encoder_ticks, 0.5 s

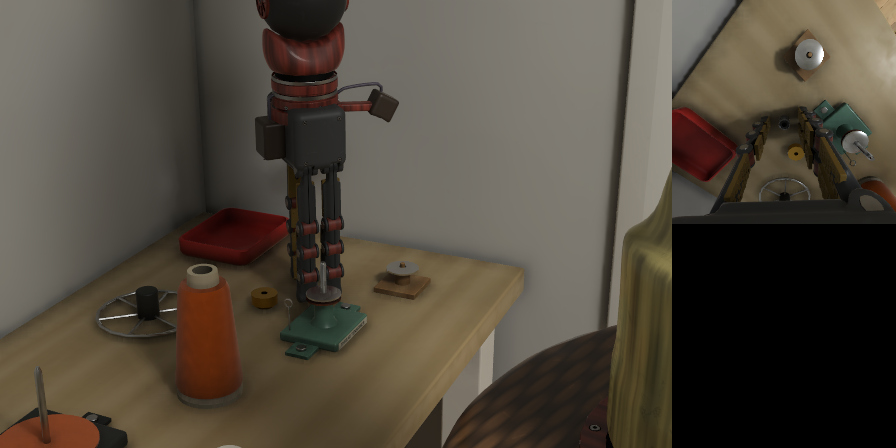R joints 30 40 29 73 0 38 -91, 603 -328 23, 0 0 -100, -87 49 0, 42. Torso joints 261. Base. Camera -81 457 496, 59 -71 -38, -78 -63 -1
2389,2501,2380,2879,2049,2476,1018,42,261,0,0,2048

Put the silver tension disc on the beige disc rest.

2388,2449,2371,2905,2049,2510,1018,42,261,0,0,2048
